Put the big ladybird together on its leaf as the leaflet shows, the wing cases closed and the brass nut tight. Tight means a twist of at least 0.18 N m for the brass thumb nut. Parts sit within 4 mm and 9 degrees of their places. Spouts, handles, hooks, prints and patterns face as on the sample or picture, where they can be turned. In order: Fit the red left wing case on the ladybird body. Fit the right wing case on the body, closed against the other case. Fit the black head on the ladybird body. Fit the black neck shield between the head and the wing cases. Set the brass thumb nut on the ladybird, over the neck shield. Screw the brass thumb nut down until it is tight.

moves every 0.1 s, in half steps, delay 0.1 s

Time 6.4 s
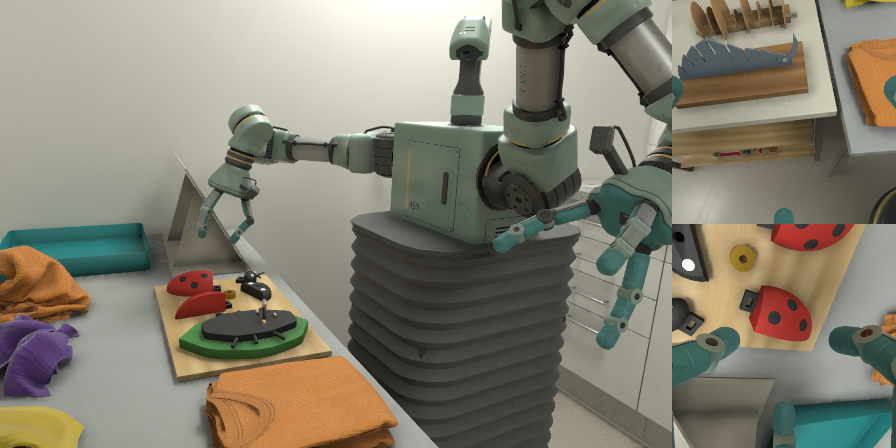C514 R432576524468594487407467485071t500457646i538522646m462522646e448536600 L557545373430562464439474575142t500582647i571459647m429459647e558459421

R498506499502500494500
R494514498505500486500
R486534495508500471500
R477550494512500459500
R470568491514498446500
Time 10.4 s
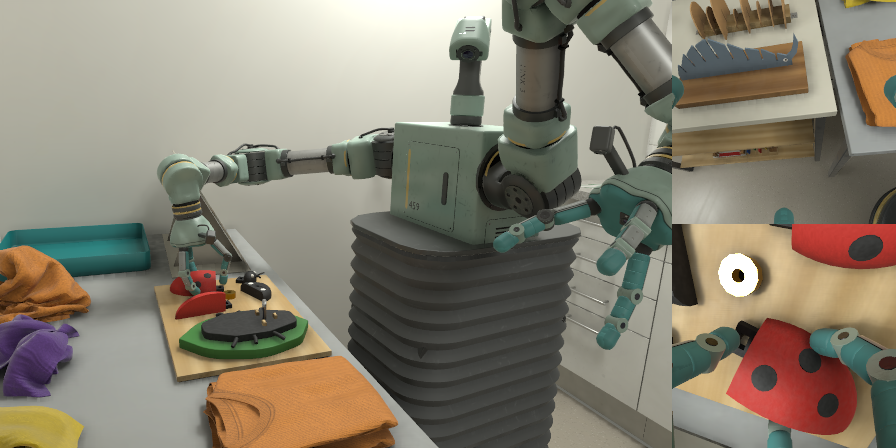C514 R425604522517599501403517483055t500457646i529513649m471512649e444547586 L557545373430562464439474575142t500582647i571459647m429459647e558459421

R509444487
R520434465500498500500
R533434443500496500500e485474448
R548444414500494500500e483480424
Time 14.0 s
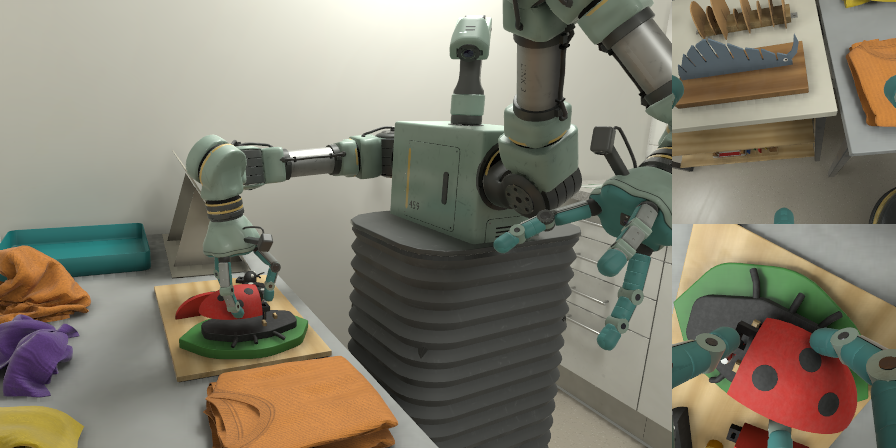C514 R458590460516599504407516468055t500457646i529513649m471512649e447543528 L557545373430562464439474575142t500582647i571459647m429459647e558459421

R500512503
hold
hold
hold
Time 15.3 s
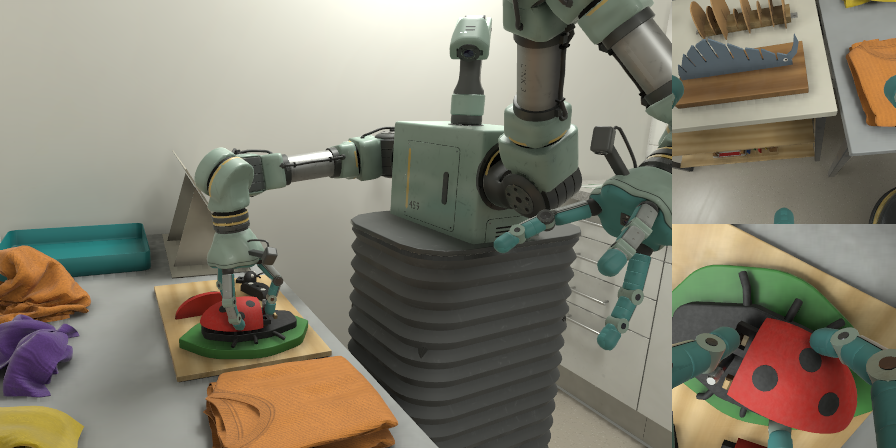C514 R459594460512599501406512469055t500457646i529513649m471512649e446545529 L557545373430562464439474575142t500582647i571459647m429459647e558459421

R499506502503500492500
R499504502503500492500
hold
hold
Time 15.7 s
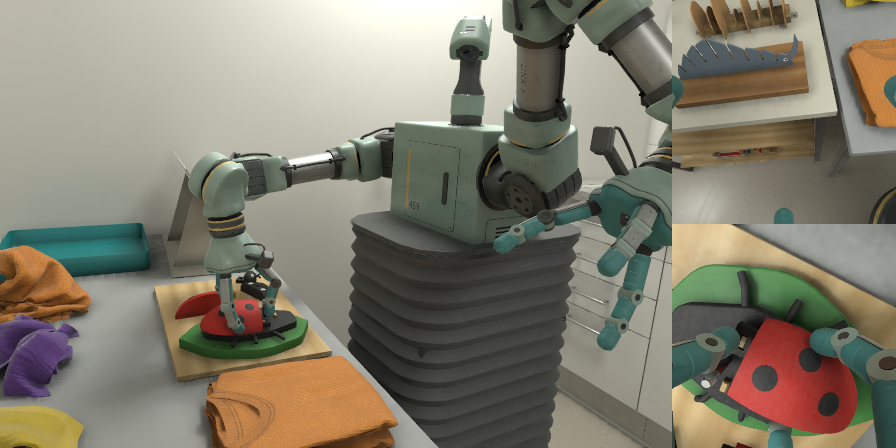C514 R459596460516599503406516469055t500457646i529512649m471512649e447547528 L557545373430562464439474575142t500582647i571459647m429459647e558459421

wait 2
R500500503i489498498m511498498
Ri496499499m504500499
Rt500499500i501500500m499500500
R500496503t500497500i502501500m498501500
R500488503t500496500i502502500m497502500
R500476503t500496500i503503499m497503499
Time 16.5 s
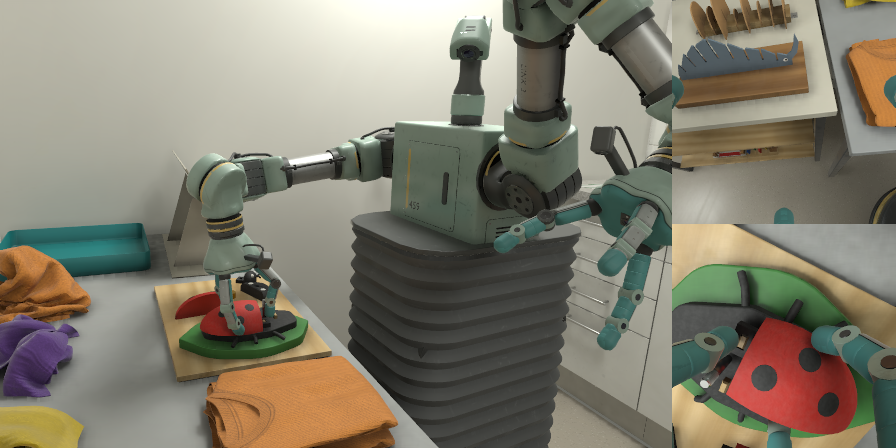C514 R459596460517599503406517469060t500454646i532513649m469513650e447547528 L557545373430562464439474575142t500582647i571459647m429459647e558459421

R501460506500506500500t500499500
R501446508502512501500t500503500i505506498m495505498
R497440515502530504500t500505500i503505498m496505498
R495442521504550508500t500506500i501504499m499504499
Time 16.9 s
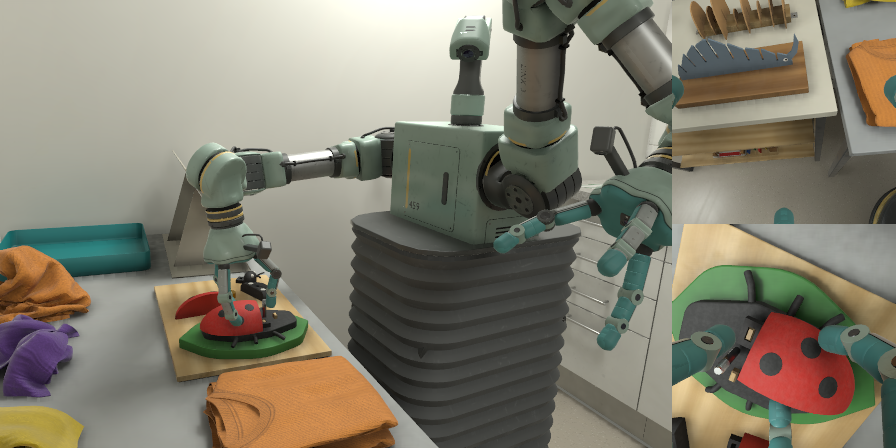C514 R458589460516599502405516474067t500456646i536518647m465518648e446543529 L557545373430562464439474575142t500582647i571459647m429459647e558459421

R491456530506574509500t500505500i499501499m501502499e491498523
R488472538506594512500e490512532
R489484544506606512500i499500500e487512542
R487490547506612512500e485504548
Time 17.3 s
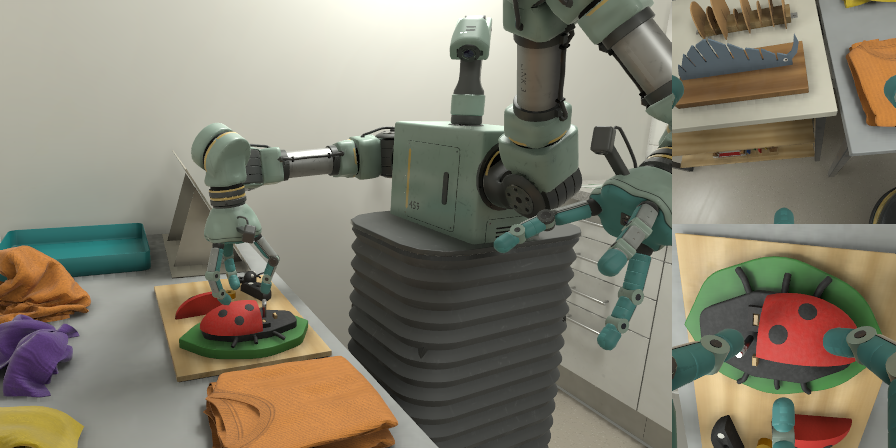C514 R457584464512599500401512510064t500460646i535519647m465519647e445542532 L557545373430562464439474575142t500582647i571459647m429459647e558459421

R487490547503614510500e485498548
R487492547500616510500e486496551
R485492546499616509500e488500548
R485492546497616508500e489498551
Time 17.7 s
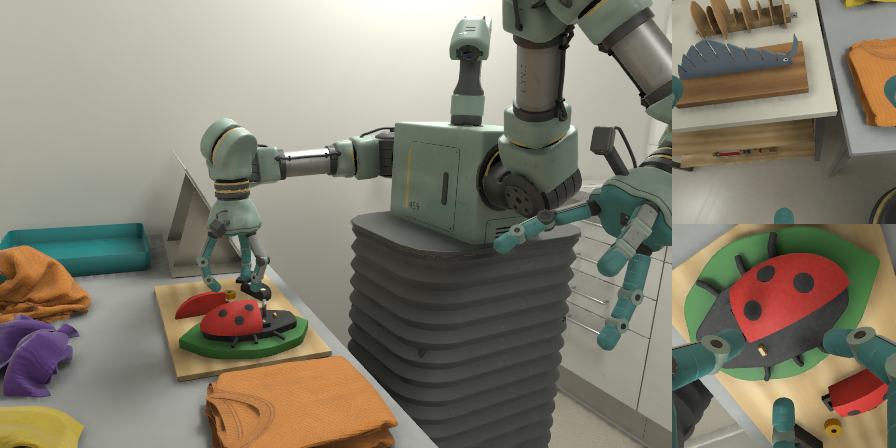C514 R454583472504600496428506570063t500460646i535520647m466520647e442542541 L557545373430562464439474575142t500582647i571459647m429459647e558459421

R485492546495616507500e490496549
R487492547494616505500e492500546
R487492547491616506500e493498549
R487492547489616505500e493496551
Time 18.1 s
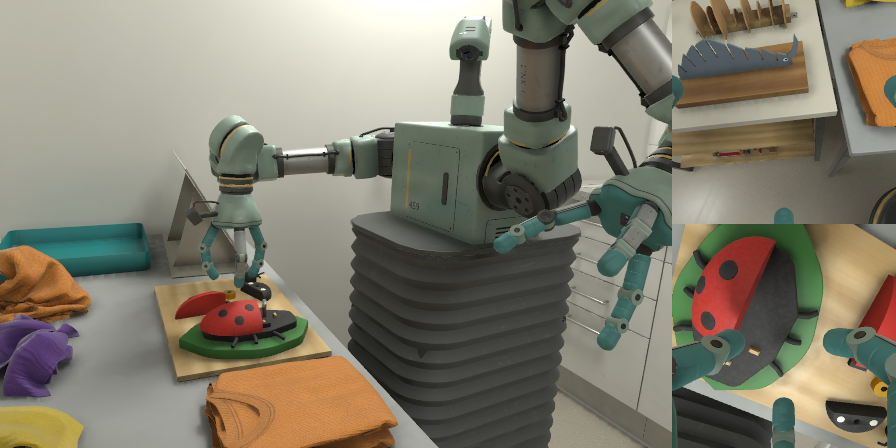C514 R452582478497600493481507598063t500460646i535520647m466520647e441542549 L557545373430562464439474575142t500582647i571459647m429459647e558459421

R487492547488616504500e494498550
R487492547484616501500e496500551
R488492545483616500500e497504549
R487492547480616501500e499504550
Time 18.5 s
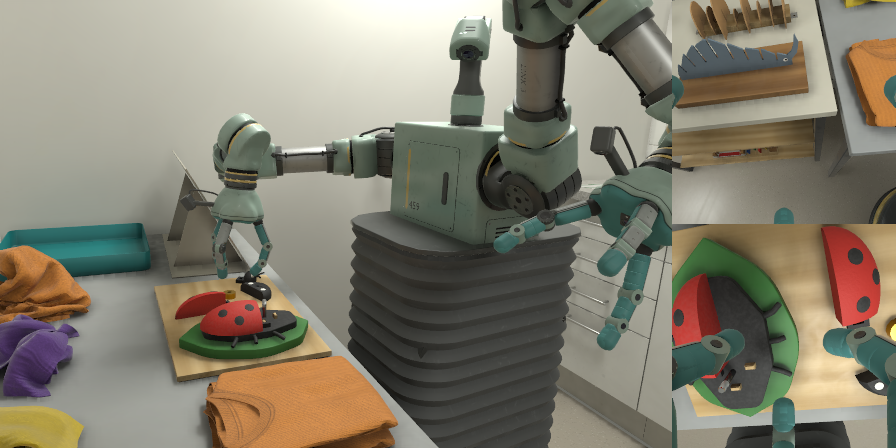C514 R449582484491599490533513594063t500460646i535520647m466520647e440542555 L557545373430562465439474575142t500582647i571459647m429459647e558459421

R486492544478616499500e499500550
R487492547477614498500e500500552
R485494546475614497500e501498554
R487492547473614496500e503502551
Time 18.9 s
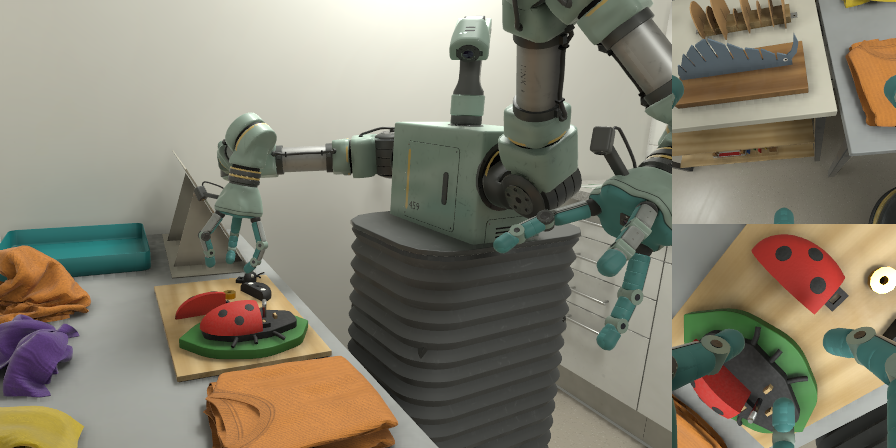C514 R447581491483598486584522550063t500460646i535520647m466520647e440542565 L557545373430562465439474575142t500582647i571459647m429459647e558459421

R488492545470614494500e504502554
R488492545469612495500e505502552
R487494542469602495500e506502551
R489494536472592495500e505500545
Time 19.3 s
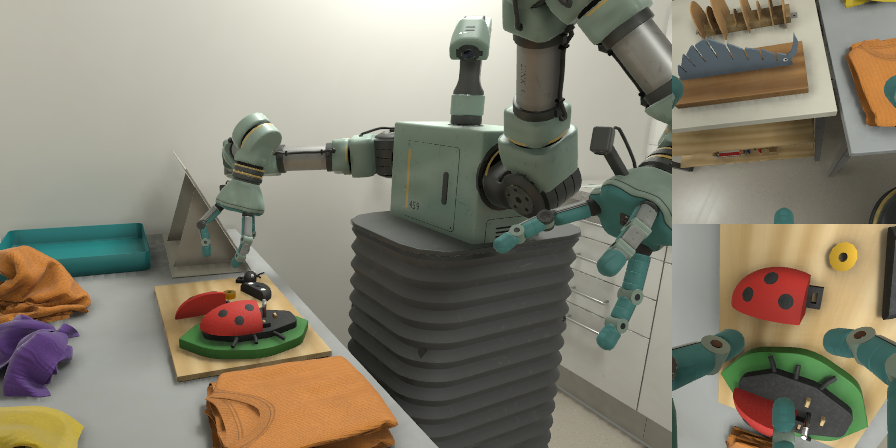C514 R444580498476596483597523491063t500460646i535520647m466520647e441542573 L557545373430562464439474575142t500582647i571459647m429459647e558459421

R492494529476572495500e505496535
R495496521483552496500e503496527
R498496513490530497500
hold
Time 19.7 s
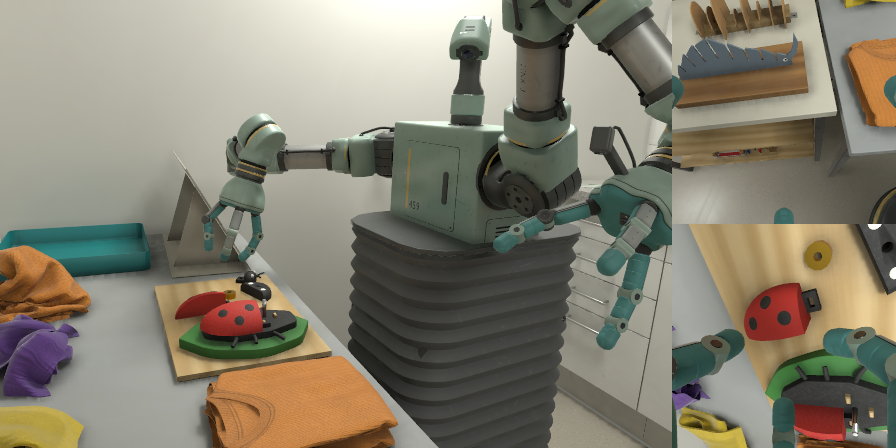C514 R443579501472594481589518458063t500460646i535520647m466520647e441541578 L557545373430562464439474575142t500582647i571459647m429459647e558459421

hold
hold
hold
R498502499505500496500
R493506495512500494500
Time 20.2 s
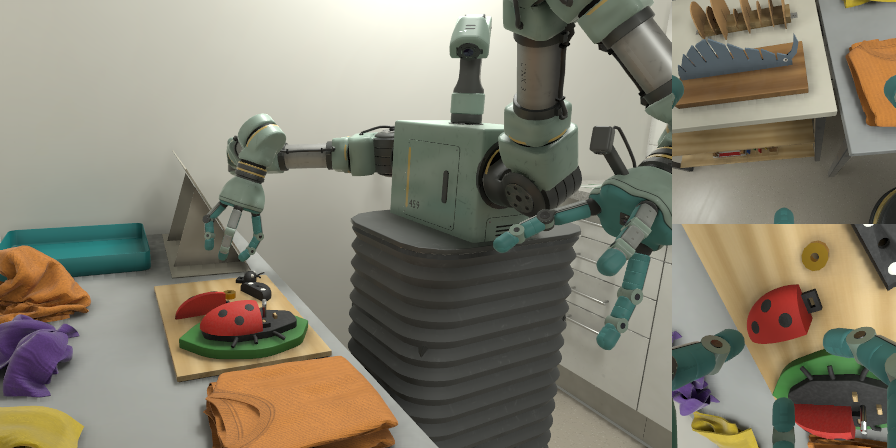C514 R443579502472594481588517456063t500460646i535520647m466520647e441541578 L557545373430562464439474575142t500582647i571459647m429459647e558459421

R485518490523502485500
R480528483535502478500
R472540478547504472500
R468550475554504469500
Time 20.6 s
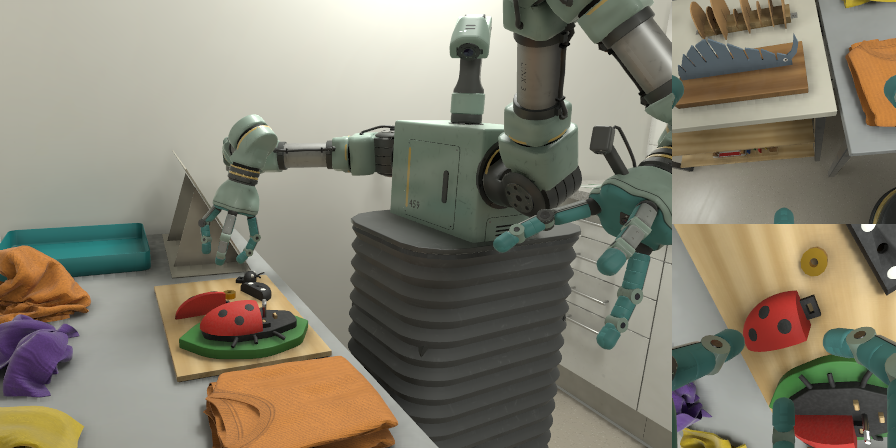C514 R441582501478597490589516457063t500460646i535520647m466520647e440540574 L557545373430562464439474575142t500582647i571459647m429459647e558459421

R470558476551504470500
R474562482545504475500
R484566488530502482500
R489564495520502489500
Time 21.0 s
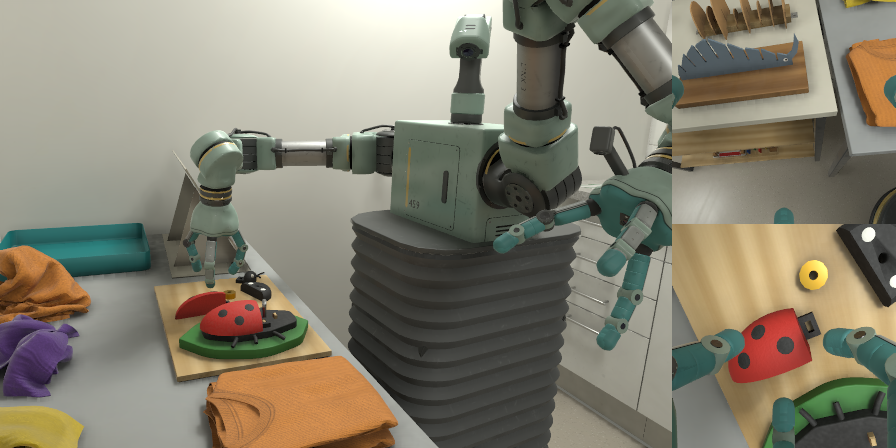C514 R437591498494598517590513459063t500460646i535520647m466520647e440537558 L557545373430562464439474575142t500582647i571459647m429459647e558459421

R496558499
R499546502
R500532503
R502518501
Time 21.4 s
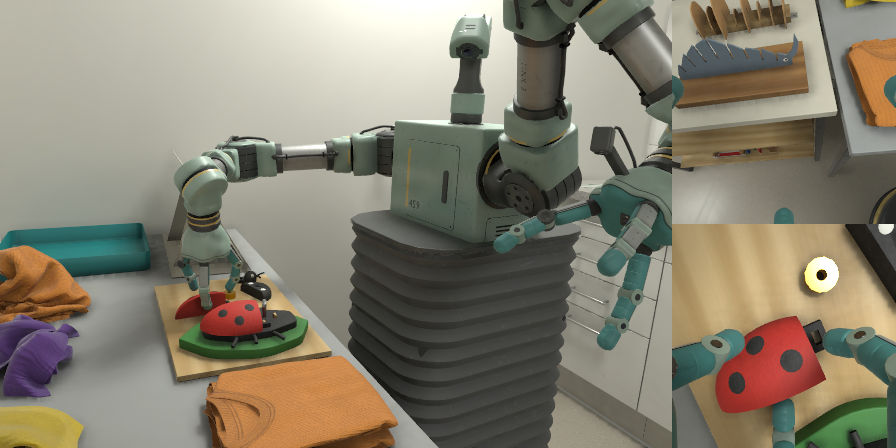C514 R435601497499597526591512459063t500460646i535520647m466520647e440541552 L557545373430562464439474575142t500582647i571459647m429459647e558459421

hold
hold
hold
hold
